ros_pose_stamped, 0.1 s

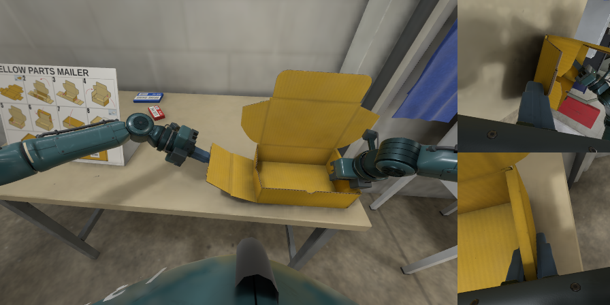R 487 -278 23, 46 6 -89, 6 -100 -4, 9. L 470 94 74, 5 -85 -53, 3 -52 85, 0. Base. Head 6 44. Camera 110 9 459, 72 7 -69, 10 -99 0
right_pose: {position: {x: 0.4869, y: -0.2783, z: 0.0229}, orientation: {x: -0.971, y: -0.025, z: -0.237, w: 0.025}}
right_gripper: {position: 0.0089}
left_pose: {position: {x: 0.4701, y: 0.0940, z: 0.0740}, orientation: {x: 0.873, y: 0.024, z: 0.015, w: 0.487}}
left_gripper: {position: 0.0000}
base: {forward: 0.0000, left: 0.0000, turn_left: 0.000}
head: {pan: 0.104, tilt: 0.768}

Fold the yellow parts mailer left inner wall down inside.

right_pose: {position: {x: 0.4878, y: -0.2793, z: 0.0169}, orientation: {x: -0.970, y: -0.028, z: -0.243, w: 0.010}}
right_gripper: {position: 0.0000}
left_pose: {position: {x: 0.4718, y: 0.0751, z: 0.0980}, orientation: {x: 0.873, y: 0.024, z: 0.015, w: 0.487}}
